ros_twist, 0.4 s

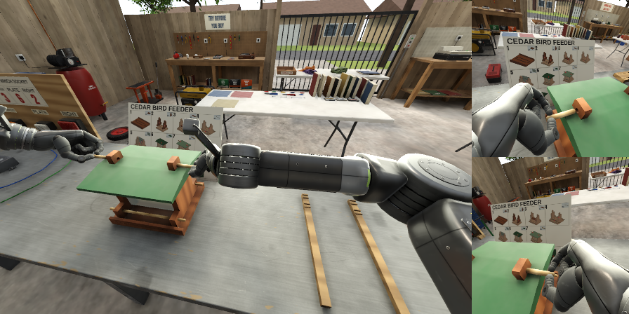R 453 202 192, 3 74 -68, 100 -4 0, 0, tips 17 35 106, 19 55 108, 6 44 66, -10 42 59, -22 41 54. L 453 514 195, -4 -69 -72, -100 5 0, 1, tips 18 -34 107, 19 -54 108, 6 -45 62, -10 -43 56, -22 -42 51. Base. Head 10 31. Camera 131 19 493, 78 15 -60, 17 -98 -1

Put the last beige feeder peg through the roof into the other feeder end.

right_twist: {linear: {x: 0.000, y: 0.008, z: 0.001}, angular: {x: 0.00, y: 0.00, z: 0.00}}
right_gripper: {position: 0.000}
right_thumb: {thumb_x: 0.000, thumb_y: 0.000, thumb_z: 0.000}
right_index: {index_x: 0.000, index_y: 0.000, index_z: 0.000}
right_middle: {middle_x: 0.000, middle_y: 0.000, middle_z: 0.000}
right_ring: {ring_x: 0.000, ring_y: 0.000, ring_z: 0.000}
right_little: {little_x: 0.000, little_y: 0.000, little_z: 0.000}
left_twist: {linear: {x: -0.001, y: -0.001, z: 0.000}, angular: {x: 0.00, y: 0.00, z: 0.00}}
left_gripper: {position: 0.000}
left_thumb: {thumb_x: 0.000, thumb_y: 0.000, thumb_z: 0.000}
left_index: {index_x: 0.000, index_y: 0.000, index_z: 0.000}
left_middle: {middle_x: 0.000, middle_y: 0.000, middle_z: 0.000}
left_ring: {ring_x: 0.000, ring_y: 0.000, ring_z: 0.000}
left_little: {little_x: 0.000, little_y: 0.000, little_z: 0.000}
cmd_vel: {linear: {x: 0.000, y: 0.000}, angular: {z: 0.000}}
head: {pan: 0.00, tilt: 0.00}
